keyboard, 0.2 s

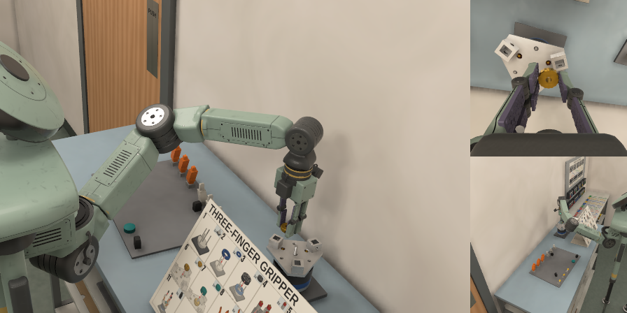R 199 826 1063, -1 100 1, -66 -1 75, 28. Base. Camera 1014, 5 52 85, 100 -9 0

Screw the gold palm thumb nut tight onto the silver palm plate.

> d18 f8 s13 q1 x11
